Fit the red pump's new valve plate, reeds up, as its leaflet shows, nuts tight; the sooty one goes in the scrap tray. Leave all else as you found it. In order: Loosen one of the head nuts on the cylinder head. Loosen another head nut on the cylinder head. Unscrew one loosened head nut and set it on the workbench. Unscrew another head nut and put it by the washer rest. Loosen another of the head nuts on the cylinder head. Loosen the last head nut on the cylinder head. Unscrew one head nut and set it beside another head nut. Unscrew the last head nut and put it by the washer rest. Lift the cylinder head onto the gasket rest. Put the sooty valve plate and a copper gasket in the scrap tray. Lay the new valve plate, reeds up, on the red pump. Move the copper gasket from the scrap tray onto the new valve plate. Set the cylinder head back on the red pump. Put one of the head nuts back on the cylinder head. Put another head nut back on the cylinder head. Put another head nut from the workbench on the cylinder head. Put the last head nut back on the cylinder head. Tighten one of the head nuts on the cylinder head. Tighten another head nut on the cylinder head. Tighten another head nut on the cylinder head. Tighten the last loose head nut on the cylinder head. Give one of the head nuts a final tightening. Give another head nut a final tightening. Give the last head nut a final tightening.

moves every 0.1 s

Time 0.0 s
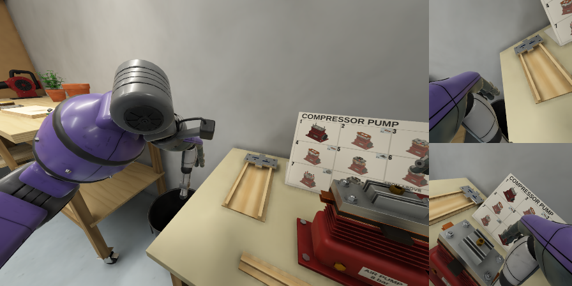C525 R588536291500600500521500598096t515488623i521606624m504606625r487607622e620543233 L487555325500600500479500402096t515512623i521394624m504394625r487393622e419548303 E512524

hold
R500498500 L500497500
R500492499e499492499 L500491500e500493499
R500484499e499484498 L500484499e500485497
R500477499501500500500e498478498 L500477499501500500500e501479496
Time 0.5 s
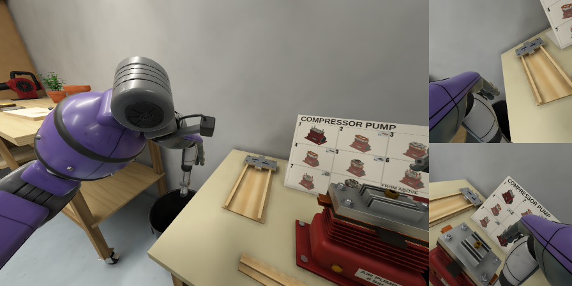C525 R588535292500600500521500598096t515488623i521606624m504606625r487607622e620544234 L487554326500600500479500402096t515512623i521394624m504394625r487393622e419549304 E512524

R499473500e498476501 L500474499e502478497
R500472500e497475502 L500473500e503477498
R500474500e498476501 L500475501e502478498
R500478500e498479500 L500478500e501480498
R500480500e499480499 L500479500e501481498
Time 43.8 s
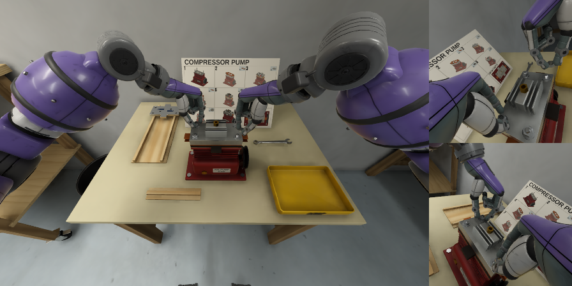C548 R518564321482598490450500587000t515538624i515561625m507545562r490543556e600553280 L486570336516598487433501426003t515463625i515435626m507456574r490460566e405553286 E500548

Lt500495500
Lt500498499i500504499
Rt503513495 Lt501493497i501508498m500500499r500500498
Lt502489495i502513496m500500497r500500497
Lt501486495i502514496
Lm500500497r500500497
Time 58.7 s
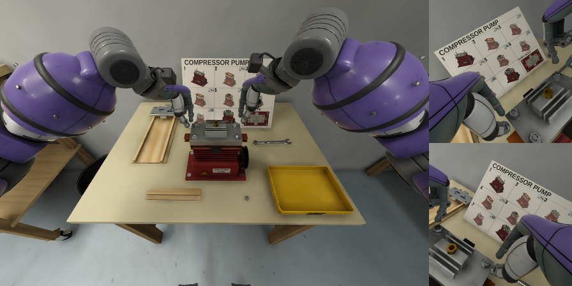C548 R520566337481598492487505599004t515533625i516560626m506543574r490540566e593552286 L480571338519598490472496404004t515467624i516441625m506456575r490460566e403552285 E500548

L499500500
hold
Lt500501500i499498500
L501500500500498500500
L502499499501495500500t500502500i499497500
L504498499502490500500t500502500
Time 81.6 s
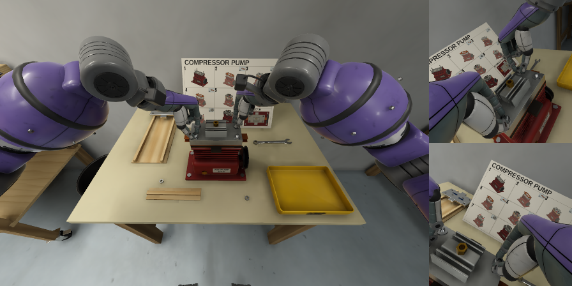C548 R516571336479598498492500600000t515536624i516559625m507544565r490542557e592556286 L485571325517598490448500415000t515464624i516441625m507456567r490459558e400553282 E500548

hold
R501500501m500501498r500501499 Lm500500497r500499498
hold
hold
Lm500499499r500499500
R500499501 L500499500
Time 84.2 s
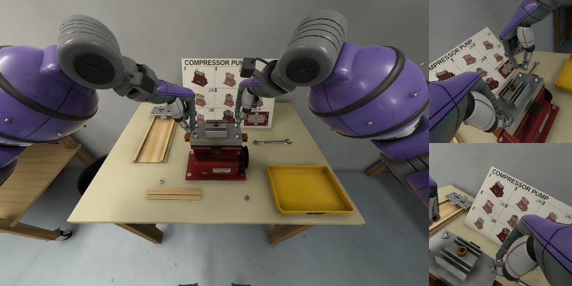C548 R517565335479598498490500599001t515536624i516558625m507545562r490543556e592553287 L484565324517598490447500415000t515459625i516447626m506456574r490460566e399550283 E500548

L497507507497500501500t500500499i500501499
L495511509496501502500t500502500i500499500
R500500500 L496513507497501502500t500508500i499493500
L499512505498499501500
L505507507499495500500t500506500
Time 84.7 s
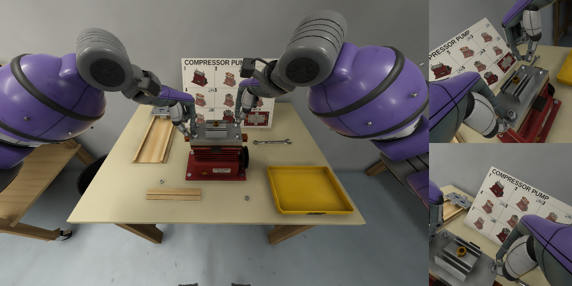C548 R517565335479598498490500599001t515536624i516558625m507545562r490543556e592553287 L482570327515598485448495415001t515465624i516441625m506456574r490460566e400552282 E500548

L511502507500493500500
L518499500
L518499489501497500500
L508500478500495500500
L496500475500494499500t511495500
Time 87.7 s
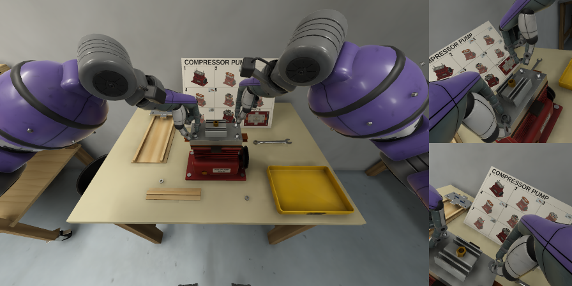C548 R517565335479598498490500599001t515536624i516558625m507545562r490543556e592553287 L485570325518598489449500414010t515471624i515436625m506456574r490460566e400553282 E500548

hold
hold
Lt500498500i500501500
Lt500494500i501505500
hold
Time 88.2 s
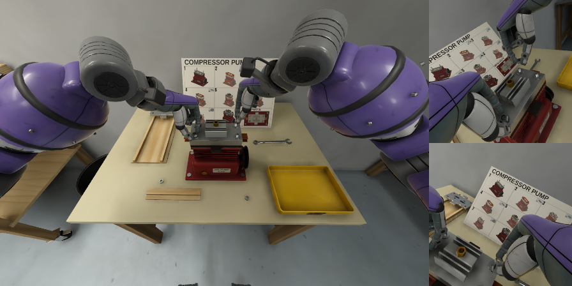C548 R517565335479598498490500599001t516536624i516559625m507545562r490543556e592553287 L485571325518598489448500414006t515468625i516438626m506456574r490460566e400553282 E500548

Lt500495500i500505500
Lt500495500i500505500
Lt500499499i500502499
Lt500494498i501507498m500500499r500500499
Lt501488496i502512496m500500497r500500497
Lt501486495i502514495
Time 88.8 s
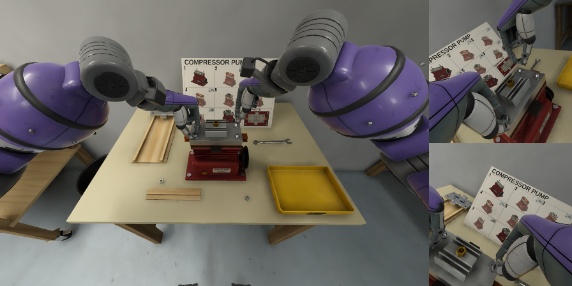C548 R517565335479598498490500599001t516536624i516559625m507545562r490543556e592553287 L485571325518598489448500414001t515465624i516442626m506456572r490460564e400553282 E500548

Rt500515495i502487495 Lm500500497r500500497
Lt501486495i502514494m500500497r500500497
Lm500500497
Li502514495m500500497r500500497
hold
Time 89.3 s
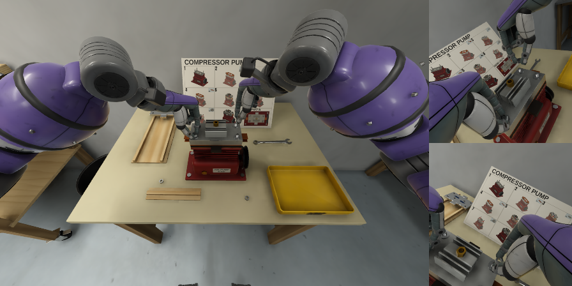C548 R517565335479598498490500599000t515537624i516559625m507545562r490543556e592553287 L485571325518598489448500414001t515464624i516442625m506456568r490460560e400553282 E500548

L500499500m500500497r500499497
L500498500
hold
Lm500500497r500499498
L500498500
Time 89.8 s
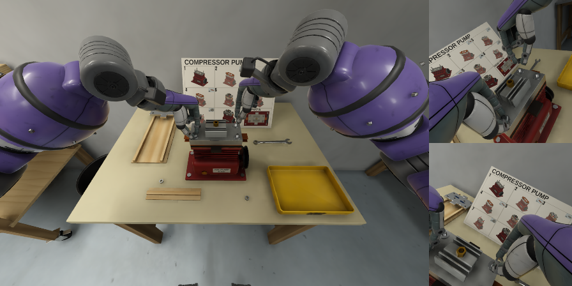C548 R517565335479598498490500599000t515537624i516559625m507545562r490543556e592553287 L485570325518598489448500414001t515464624i516442625m506456565r490458557e400553282 E500548

Rt503514495
Lm500499499r500499499
L500500500
hold
hold
L500499499
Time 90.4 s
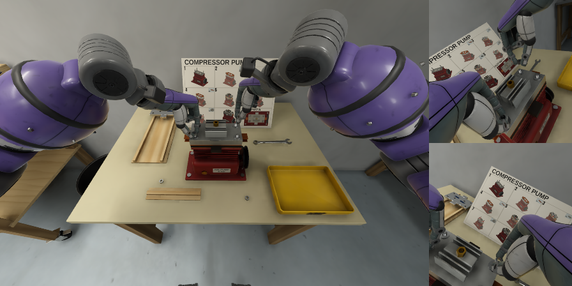C548 R517565335479598498490500599000t516537624i516559625m507545562r490543556e592553287 L485570325518598489448500414001t514464624i516442625m506455563r490457555e400553282 E500548

L500497499
R501497498500498500500 L499491499
R502494495500495500500 L498483498500501500500
R508495486500489500500 L486483492500504500500
R516498475500483500500 L470490484500509500500
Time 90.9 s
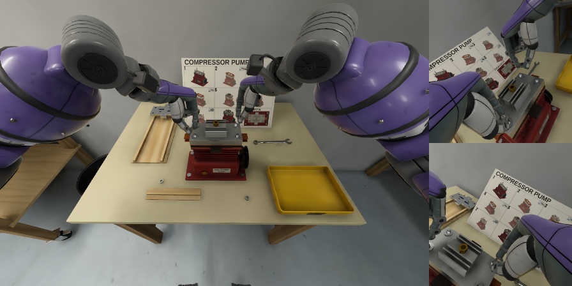C548 R518563332480598496482500598000t516537624i516559625m507545562r490543556e595552285 L483564323517598489446500416001t514464624i516442625m506455563r490457555e399550282 E500548

R521502466500479500500 L459500478500513500500
R523503463500476500500 L456507477500514500500e463492454
R523506464500475501500 L461519481499512500500
R523509466500475501500 L467533485499509500500
R520516471499478500500 L479544490499506500500
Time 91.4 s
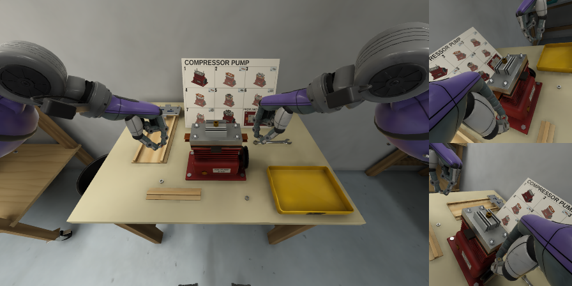C548 R530566314482598489444499583000t516537624i516559625m507545562r490543556e612552266 L463572313515598485430500429001t514464624i516442625m506455563r490457555e382548260 E500548

R517524475499482500500 L488549494
R512535481499489500500 L496551498
R508546487 L499552500
R505553493t500514495i502486495 L500553500
R502554498e503508485 L500551500
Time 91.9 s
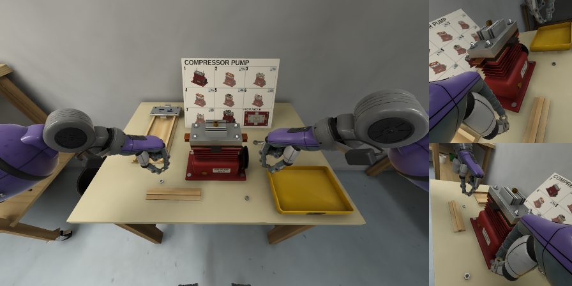C548 R536585305485598486430500572000t516537624i516559625m507545562r490543556e619553250 L460598312515598484428500430001t514464624i516442625m506455563r490457555e381554252 E500548

R501556500500500500500 L500548500
R500555500 L500540500
R500550499 L500528500e503507499
R500542499 L500517499t503486496
R500530500 L500507500
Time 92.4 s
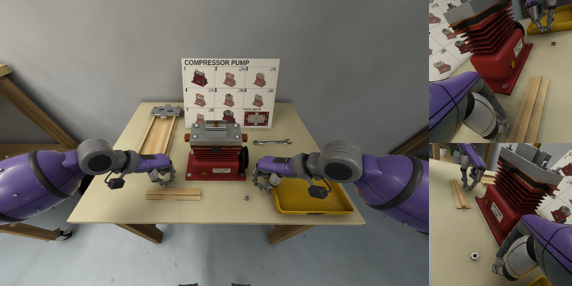C548 R536612304484598485430500571000t514537624i516559625m507545562r490543556e617561246 L460617312515598485428500430001t514464624i516442625m506455563r490457555e383560251 E500548

R500520500t502512496i502487496 L500503500t502488496i502513495
R500509500t501506498i501494498 Lt501494498i501506498
Rt500499500i500501500 L500500500t499500500i500499500
Lt499501500
Rt500498500i500501500 Lt500502500i500498500
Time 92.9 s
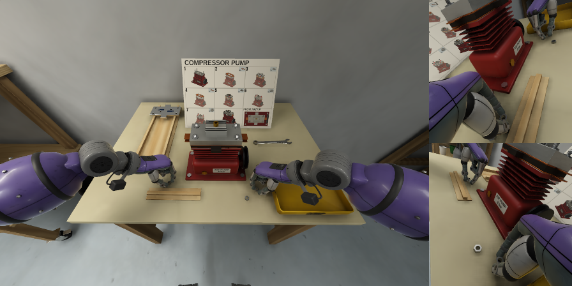C548 R536617304485598486430499572003t514535624i516561626m507545562r490543556e616563246 L460617312515598485428500430003t515466624i516440626m506455563r490457555e383561251 E500548

Rt500498500i500502500 Lt500502500i500498500
Rt500496500i500504500 Lt500504500i499496500
Rt500496500
Rt500496500i499501500m500499504r500498504 Lm500500501r500500501
Rm500498507r500497506 Lm500500502r500501502
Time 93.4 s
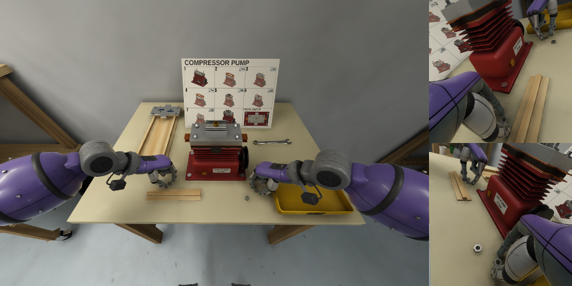C548 R536617304485598486430500572009t514531624i515565626m507545563r490543556e616563246 L460617312515598485428500430010t514470624i515436626m506455563r490457556e383561251 E500548

Rt501498500m500499508r500497507
Rr500499506 Lm500500502r500501502
Rm499500505r500500504
Rm499500502r500500503 Lm500501501
Rm500500502
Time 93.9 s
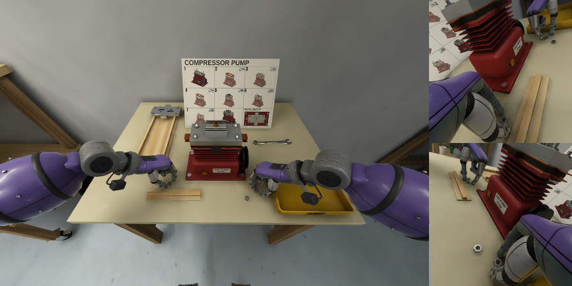C548 R536617304485598486430500572010t515529624i515564626m506543572r490540565e616563246 L460617312515598485428500430010t514470624i515435626m507456566r490458558e383561251 E500548

Rt500499500i500501500m500501502
R500494501t500498500i500502500 L500493500t500503500i500498500m500501503r500501504
R500485501 L500482500t501503500m500500505r500501505
R501472500 L500468500r500501506
R502461500 L500456500m500499504r500500504
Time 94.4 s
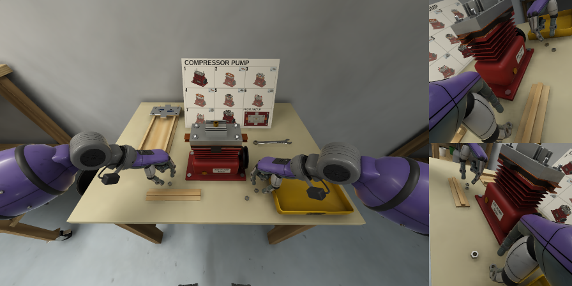C548 R536609305485598486430499572013t515527624i515566626m506544574r490540566e617560246 L460608312515598485428500430013t515473624i515433626m507456570r490460564e382558251 E500548

R505453502501500499500t500494500i500506500 L500447500r500500503
R510449503503501496500t500498500i500503500 L500443500500500500500m499500502
R514449503504501495500t500495500i500505500 L500444500m499500502
R516449504505501495500t500499500i500501500 L500443500
R517449505505502495500t500494500i500506500 L503443501
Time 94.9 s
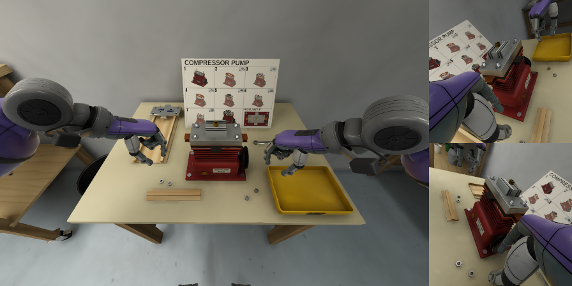C548 R543582307491599493432499573020t515523624i515571626m506544574r490540566e621549247 L460578312514598485429500430013t515473624i515433626m506456573r490460566e380549254 E500548

R516450505504502495500t500499500i500502500 L507445503m500500501
R516452505504501495500t500495500i500505500 L513452506500496501500e512490530
R514458504504501495500t500499500i499500500 L520466509501491502500
R511467503503501496500t500494500i499505500 L525478511502486503500
R507478502t500490500i500510500 L527486512502483504500
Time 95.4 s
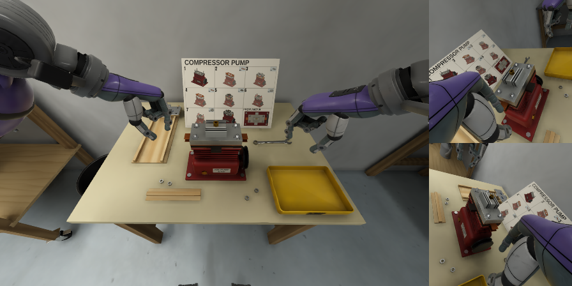C548 R550561309500600500433500575028t515517624i515577626m506544574r490540566e622542249 L469559316513599489440499420013t515473624i515433626m506456574r490460566e387545269 E500548

R503489502t500485500i500515500 L530492513502481505500
R501497501500500500500t500482500i500517500 L534496514502480505500
Rt500483500i500517499 L536498515502480505500
Rt501487500i501513499 L536499516503481505500
Rt500491499 L537499516503481505500e547487535
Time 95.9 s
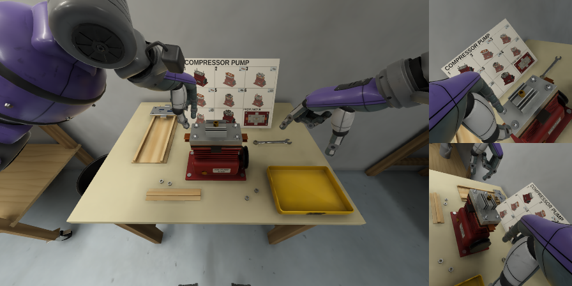C548 R551559309500600500433500575065t515493624i515602625m506544574r490540566e621541250 L486557324506600496471498404013t515473624i515433626m506456574r490460566e406542290 E500548

Ri500503499 L537499515502481505500e545477530
L534499514502482504500e540471523
L530500513503484504500e536471517
L521500509502489503500e528480511
Re501498499 L512500505501493502500e516487505
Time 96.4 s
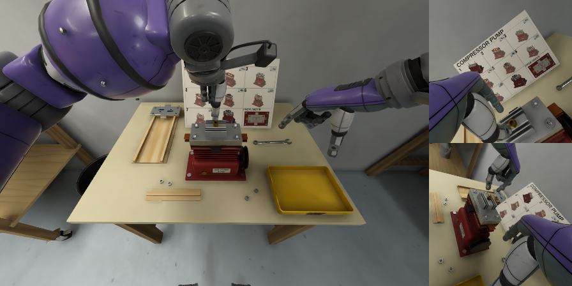C548 R551559309500600500433500575069t515490624i515603624m506544574r490540566e621541250 L501557330500600500498500400013t515473624i515433626m506456574r490460566e427529301 E500548

L505500502e507493502
L502499501
hold
L500500500
hold
Lt500502501i500498500m500500501
Lt500514502i500484500m500498508r500500504
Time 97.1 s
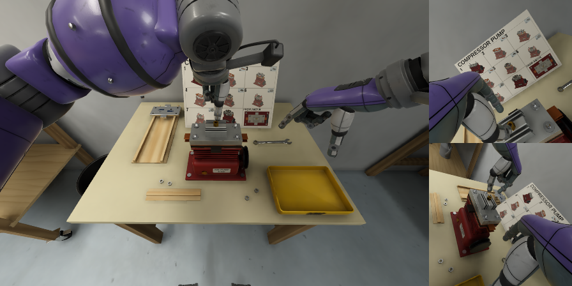C548 R551559309500600500433500575069t515490624i515603624m506544574r490540566e621541250 L502557330500600500499500400014t515473624i515433626m506456574r490460566e429528302 E500548

Lt499535499i499460494m498477533r499493526
Lt499551489i504447486m497439540r497458548
Lt499548482i504458485m496425526r492424539
Lt499529485i504478489m499434502r497424515
Lt501514490i503489492m501465492r503452495
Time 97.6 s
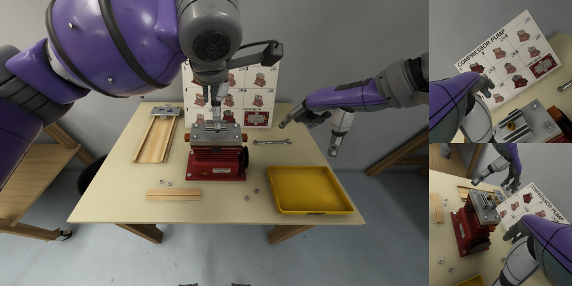C548 R551559309500600500433500575069t515490624i515603624m506544574r490540566e621541250 L502557330500600500499500400096t514528613i519376612m502384614r484394615e428528302 E500548

Lm502486494r504483493
Lt502503497r502488494
L500501500t500499500i501501501m500502501r501496499
L500509500t500490507i501508507m500508507r500504505e497499499
L500521500t500487510i500511510m500512510r500512509e493499498
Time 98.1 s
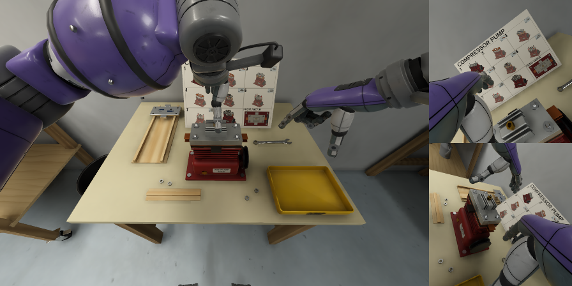C548 R551559309500600500433500575069t515490624i515603624m506544574r490540566e621541250 L502558330500600500499500400096t515533609i521373610m504373611r487374608e428528302 E500548

L500532500t500488508i500512509m500512509r500512509e492506498
L500538500500500499500t500493504i500513508m500512508r500512508
L500533500t500497502i500514508m500512507r500511507
L500525500t500498502i500512507m500512506r500512504
L500514500t500498501i500505503m500510503r500505502
